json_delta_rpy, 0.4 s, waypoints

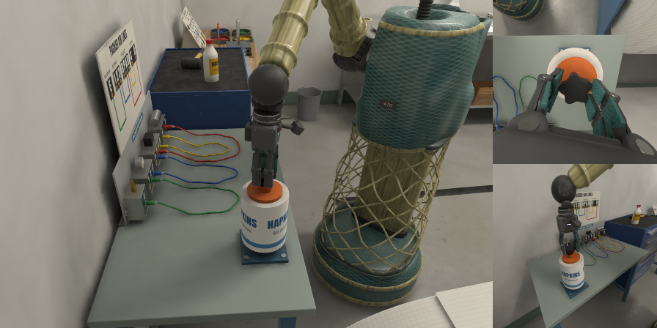R 855 -61 1062, 1 0 -100, 90 44 1, 50. Base. Camera 1439 369 1577, -64 -53 -56, -64 77 0

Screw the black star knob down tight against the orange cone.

{"arm": {"position": {"x": -1.2, "y": 0.4, "z": 0.7}, "rotation": {"roll": 0.1, "pitch": 0.0, "yaw": -4.4}, "grip": 0.37}, "base": {"forward": 0.1, "left": 0.0, "turn_left": 0.0}}
